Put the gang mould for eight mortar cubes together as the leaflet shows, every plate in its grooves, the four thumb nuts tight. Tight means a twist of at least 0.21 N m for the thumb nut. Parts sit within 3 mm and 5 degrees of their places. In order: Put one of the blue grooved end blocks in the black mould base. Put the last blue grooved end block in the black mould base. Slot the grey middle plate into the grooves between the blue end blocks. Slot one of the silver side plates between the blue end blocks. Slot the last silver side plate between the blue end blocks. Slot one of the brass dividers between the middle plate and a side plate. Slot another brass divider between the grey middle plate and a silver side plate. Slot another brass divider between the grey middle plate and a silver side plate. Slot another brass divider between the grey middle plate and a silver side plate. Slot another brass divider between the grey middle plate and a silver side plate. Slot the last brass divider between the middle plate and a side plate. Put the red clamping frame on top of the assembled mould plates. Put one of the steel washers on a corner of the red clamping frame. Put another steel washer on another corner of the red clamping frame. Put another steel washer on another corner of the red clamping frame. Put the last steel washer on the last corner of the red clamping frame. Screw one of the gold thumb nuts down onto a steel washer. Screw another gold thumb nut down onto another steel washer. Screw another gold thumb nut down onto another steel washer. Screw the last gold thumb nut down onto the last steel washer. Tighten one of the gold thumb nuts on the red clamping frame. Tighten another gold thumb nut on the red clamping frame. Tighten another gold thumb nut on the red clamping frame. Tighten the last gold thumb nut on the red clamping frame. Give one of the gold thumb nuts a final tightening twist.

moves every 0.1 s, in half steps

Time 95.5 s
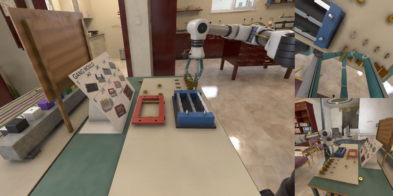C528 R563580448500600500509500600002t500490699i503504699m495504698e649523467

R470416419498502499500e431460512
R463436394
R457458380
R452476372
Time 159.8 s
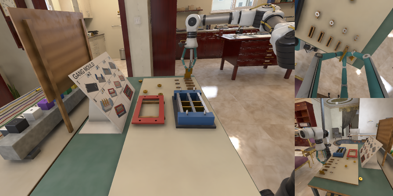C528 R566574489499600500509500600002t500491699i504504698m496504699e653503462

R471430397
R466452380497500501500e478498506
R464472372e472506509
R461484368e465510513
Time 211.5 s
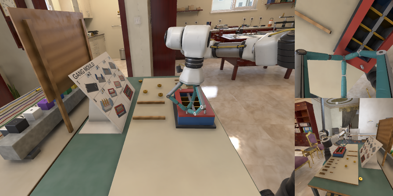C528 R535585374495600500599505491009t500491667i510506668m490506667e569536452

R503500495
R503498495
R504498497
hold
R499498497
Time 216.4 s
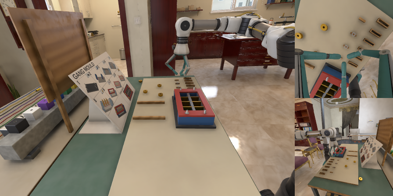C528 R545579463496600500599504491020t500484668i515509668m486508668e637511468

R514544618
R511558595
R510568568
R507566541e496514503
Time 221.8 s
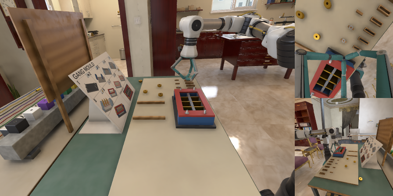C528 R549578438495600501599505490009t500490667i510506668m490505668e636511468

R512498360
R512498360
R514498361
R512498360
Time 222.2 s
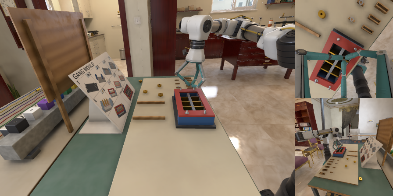C528 R551578415495600501599505490009t500490667i510506668m490505668e623515469

R511498362
R511498362
R512500364e345566461
R511502369e343560444
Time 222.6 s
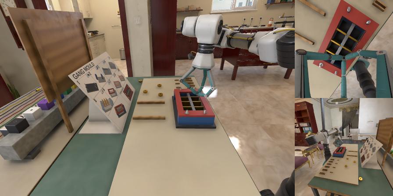C528 R552579395495600501599505491009t500490667i510506668m490505668e598526466

R511506382e361548441
R510508400e389538445
R510516430t500509495i488495494m512494493
R508522457498500499500
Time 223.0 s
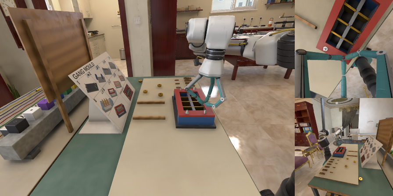C528 R553580375495600501599505491009t500490667i510506668m490505668e575534456

R505518480
R502510492
hold
hold
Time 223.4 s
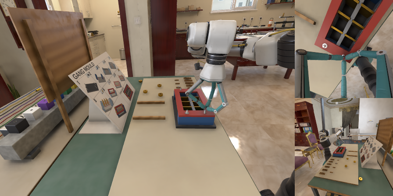C528 R553583372496600500599504491009t500491667i510506668m490506668e573535455

hold
hold
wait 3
R502498497
R500502496503500499500
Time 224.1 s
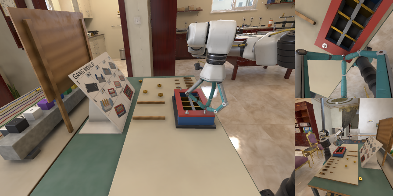C528 R553583372496600500599504491009t500491667i510506668m490506668e573535455

R500504496
R500506496
R500506496
R502506497
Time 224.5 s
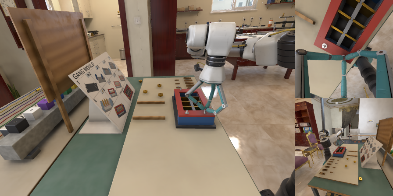C528 R553584372496600501599504491009t500491667i510506668m490506668e572536454

R502506497
R502508497
R503510499
R503512499
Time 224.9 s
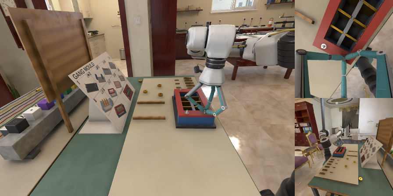C528 R553586372496600501599504491009t500491667i510506668m490506668e572537454

R503512499
R502510497
hold
R502502497
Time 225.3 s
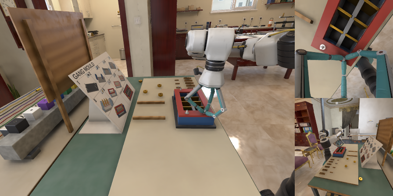C528 R553588372496600501599504491009t500491667i510506668m490506668e573537455

R504500497
R504500497
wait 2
Rt500504498i493497497m507497497
R504496497t500501500i499500500m501500500
Rt500499500i501500500m499500500
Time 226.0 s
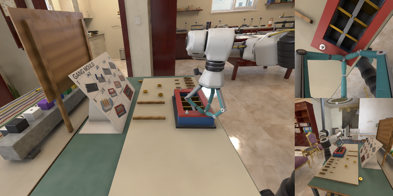C528 R553588372496600501599504491009t500490667i510506668m490506668e573537455

Rt500498500i502501500m498501500
Rt500497500i503502500m497502500
Rt500497500i503502500m497502500
Rt500496500i503502500m497502500
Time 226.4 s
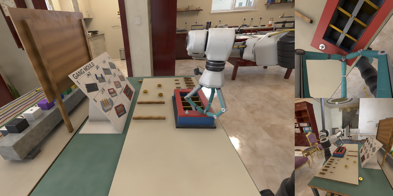C528 R553588372496600501599504491016t500487667i513508668m488508668e573537455

hold
Ri501500499
hold
R501488498m500500499
R503468499
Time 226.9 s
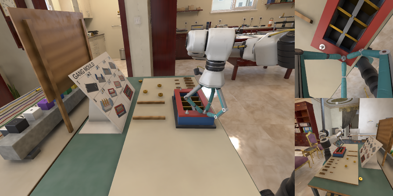C528 R553588372496600501599504491020t500484667i514508667m486509668e573537455

R500454512
R499452534
R496460564
R495470591
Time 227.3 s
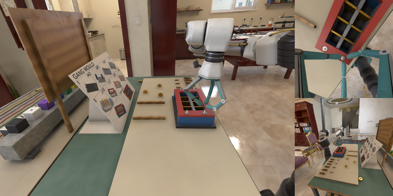C528 R552581377496600501599504491020t500484667i514508667m486509667e578534458

R492478612
R492486624
R491492630
R491494630
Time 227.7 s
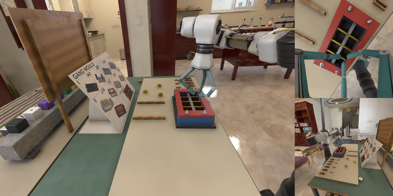C528 R551579397496600500599504491020t500484667i514508667m486509667e603524468

R489496631e644436517
R489496631e627446507
R491498630e610456500
R491496630e592466496
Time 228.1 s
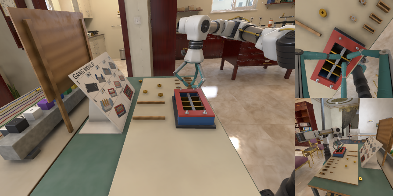C528 R549578419496600500599504491020t500484667i514508667m486509667e624514469

R491496630e576474495
R490498632e561480493
R490504632e550482493
R491510630e535490494
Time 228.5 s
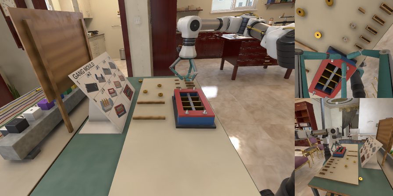C528 R547579442496600500599504491020t500484667i514508667m486509667e635511468

R492526621e523494497
R492542612e514500499
R493558590
R496568564
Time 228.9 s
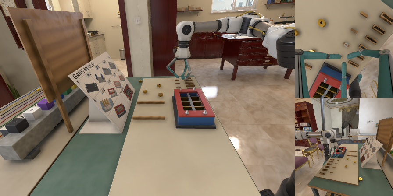C528 R546585462496600500599504491020t500484667i514508667m486509667e638510468

R499566538
R499556518
R501538507501498503500
hold
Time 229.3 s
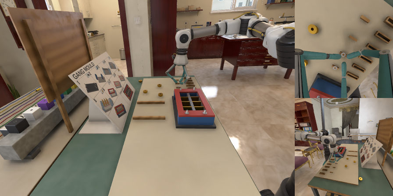C528 R545595467496600500600504491020t500484667i514508667m486509667e637510468

hold
hold
hold
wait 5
R500502496500502500500
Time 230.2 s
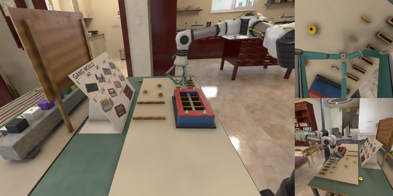C528 R545596467495600500600505491020t500484667i514508667m486509667e638510468

R501510494
R501516494
R502518497
R501514498
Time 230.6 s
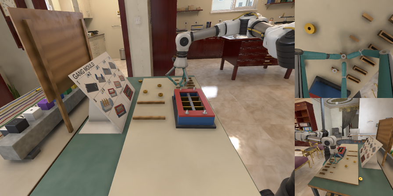C528 R545599467496600500599505490020t500484667i514508667m486509667e637510468

R501512498
R501508498
R502506497
hold
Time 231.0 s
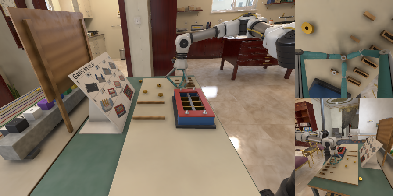C528 R545601467496600500599504491020t500484667i514508667m486509667e637511468

R502500497
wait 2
Rt500499500
Rt500505500i496498500m504497500
Rt500505500
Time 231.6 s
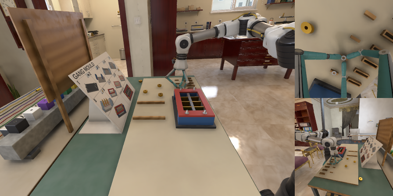C528 R545601466495600500599505491018t500485667i514508667m487508667e636511468

R503498499i496498500m504497500
Rt500504500i496498500m504498500
Rt500504500i499500500m504498500
Rt500504501i501500500m500501500
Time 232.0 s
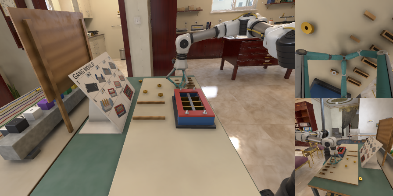C528 R545601467495600500599505491009t500491668i511507668m491506668e637510468

Rt500501499i497498498m503498498
Rt500504496i492495495m507495495
Rt500506495i488493493m511493493
Rt500507495
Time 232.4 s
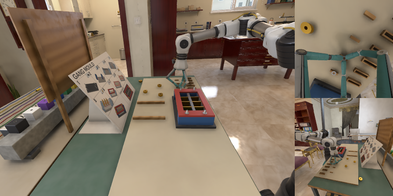C528 R545601467495600500599505491009t500491666i511506667m490505667e637511468

hold
hold
R501482498i488494494
R502462497
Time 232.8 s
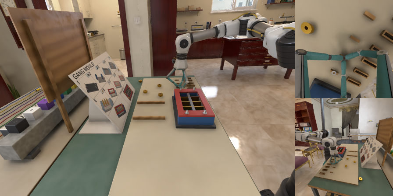C528 R545600467496600500599504491009t500491666i510506667m490505667e637510468

R500432491e503500499
R501412482e504504500
R496402461
R496406438
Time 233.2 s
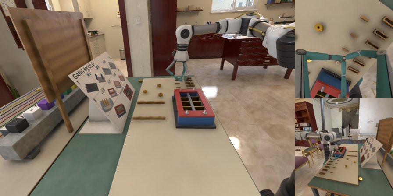C528 R545587463495600500599505491009t500491666i510506668m490505667e638510468

R493426407
R489450384
R488474374
R488490374
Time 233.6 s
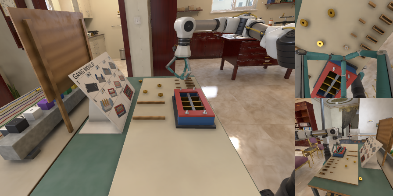C528 R542579445495600501599505491009t500491666i510506668m490505667e633511469

R489502388t500507496i488495493m513495493
R493508407e448526503
R496518434
R498522458
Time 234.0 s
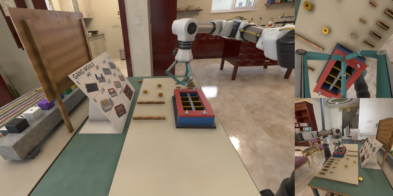C528 R541580431496600501599505490009t500491666i510506668m490505667e624515469

R500518479
hold
hold
hold
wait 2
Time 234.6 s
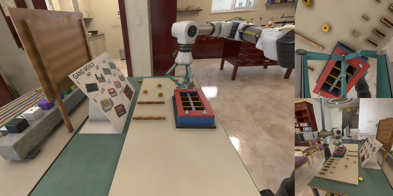C528 R540583428496600500599504491009t500491666i510506668m490505667e622516469

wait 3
R502498497
R500502496
R500504496
R500506496
R500504496
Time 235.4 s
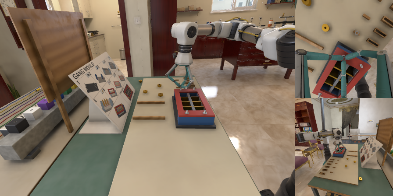C528 R540584428496600500599504491009t500491666i510506668m490505667e622516469

R502504497
R501506498t500506497m513496492
R501508498
R501510498
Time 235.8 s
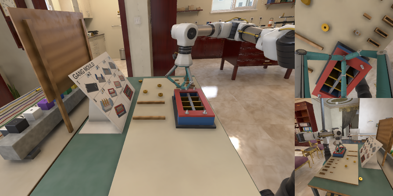C528 R540585428495600500599505491009t500491666i510506668m490505667e622516469

R503512499
R504512497
R504508497
R504506497
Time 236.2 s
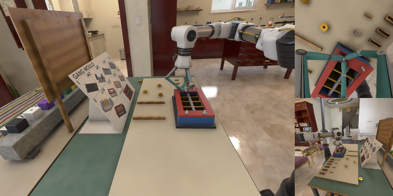C528 R540588428496600500599504491009t500491666i510506667m490505667e622516469

R503496499
R503494499i487496492
hold
hold
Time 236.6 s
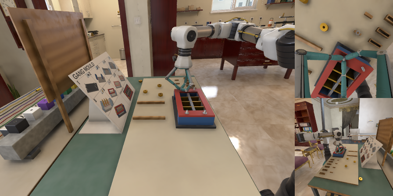C528 R540588428496600500599504491009t500490667i510506667m490506667e622516469

hold
hold
hold
R502500497
R502502497
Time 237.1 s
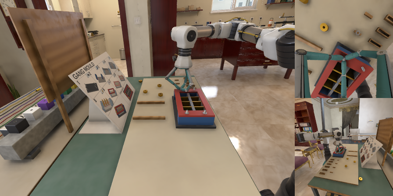C528 R540588428496600500599504491009t500490667i510506667m490506667e622516469

hold
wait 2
Rt500506497i489496494m512495493
Rt500503499i495498498m506498497
Rt500499500i500500501m500500501
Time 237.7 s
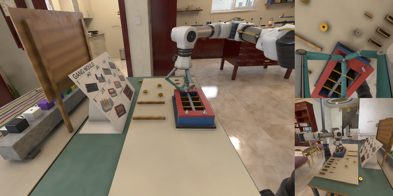C528 R540588428496600500599504491009t500490667i510506667m490506667e622516469

Ri501501500m499501500
Rt500498500i502501500m498501500
Rt500497500i503502500m497502500
R502496497t500496500i503502500m497502500
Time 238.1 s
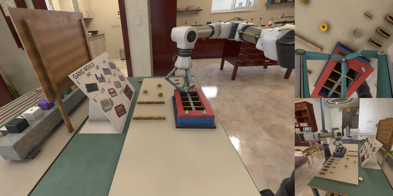C528 R540588428496600500599504491014t500488667i512507667m488507668e622516469

Rt500496500i502501500
hold
Rt500499501m499500500
R503486499t500499501
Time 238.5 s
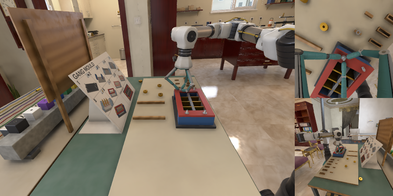C528 R540588428496600500599504491020t500484667i514508667m486508668e622516469

R503468499
R503452511
R507450529
R512460557
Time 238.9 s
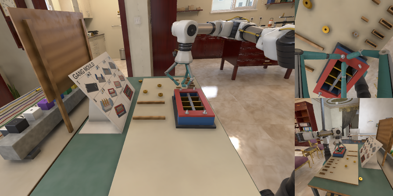C528 R540581431495600500599505491020t500484668i514508667m486508668e623515469

R516478582
R519500593
R517528588
R514552570e534492496
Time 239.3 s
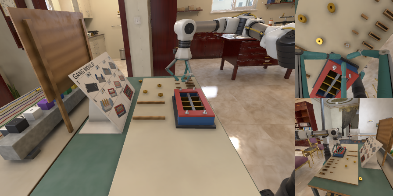C528 R543581444496600500599504491020t500484668i514508667m486508668e632511469

R510570547
R506572526
R505564512
R503544504
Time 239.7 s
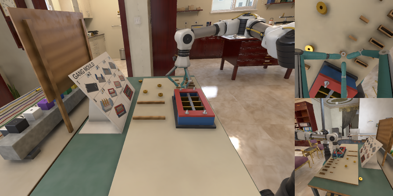C528 R544594451496600500599504491020t500483668i514508667m486508668e634511468

R503522499
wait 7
R501498498
hold
hold
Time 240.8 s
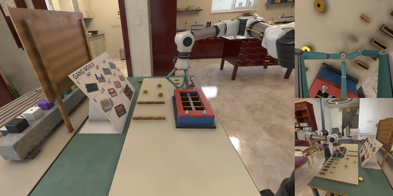C528 R544597451495600500599505491020t500483668i514508667m486508668e634511468

R499502497501498498500
R497508496
R497514496
R499516497
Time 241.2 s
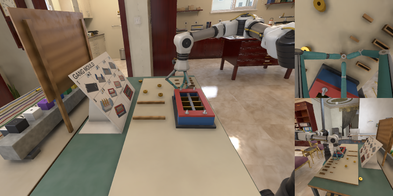C528 R544598451496600501600504491020t500483668i514508667m486508668e633511469

R502514497
R504512497
R504510497
R503506499
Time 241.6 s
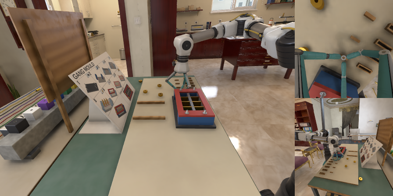C528 R544601450496600501600504491020t500483668i514508667m486508668e632511469

R503502499
R501500498
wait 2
Rt500505500i496497500m505498500
hold
